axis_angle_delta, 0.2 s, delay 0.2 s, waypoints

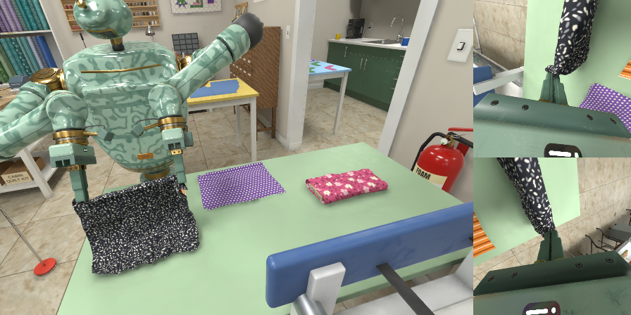R 523 -86 998, 51 0 -86, 86 -1 51, 2. L 521 146 996, 52 0 -86, -86 0 -52, 2. Base. Camera 1028 181 1338, -84 18 -51, 24 97 -5

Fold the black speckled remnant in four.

right position: -2.9 0.0 -1.7; rotation: -0.07 -1.00 0.06 0.8; gripper: 0.3
left position: -2.9 -0.1 -1.7; rotation: -0.23 -0.95 0.21 0.6; gripper: 0.3
base: 0.0 0.0 0.0
